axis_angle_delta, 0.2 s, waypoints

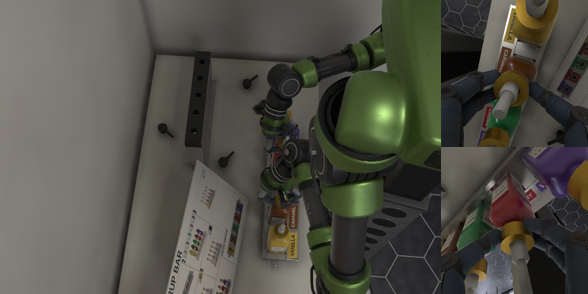R 202 -33 187, -29 3 -96, -43 -90 10, 28, tips 0 -22 144, 12 19 146, -12 26 146. L 164 139 192, -21 9 -97, 91 38 -16, 30, tips 0 23 144, 12 -24 146, -12 -24 146. Base. Camera 176 617 1548, 13 -39 -91, -96 -29 -1

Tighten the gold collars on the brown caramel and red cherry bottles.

right position: -0.1 0.0 -0.1; rotation: -0.50 0.39 0.77 0.3; gripper: 1.2; thumb: 0.0 1.3 -0.4; index: 0.0 -0.4 -0.1; middle: 0.0 -1.9 -0.6
left position: 0.0 -0.1 0.0; rotation: -0.02 0.00 -1.00 32.0; gripper: 1.5; thumb: 0.0 -1.3 -0.4; index: 0.0 1.3 -0.3; middle: 0.0 1.2 -0.3
base: 0.0 0.0 0.0
